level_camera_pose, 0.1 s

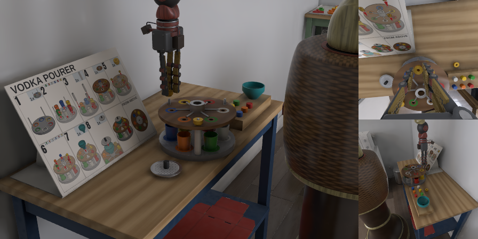R -34 465 1274, 0 100 1, 56 -1 83, 25. Camera 1448, 0 41 91, 100 1 0
R492616569500600501556499583025

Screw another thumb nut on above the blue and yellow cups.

R492618568500600501556499583022
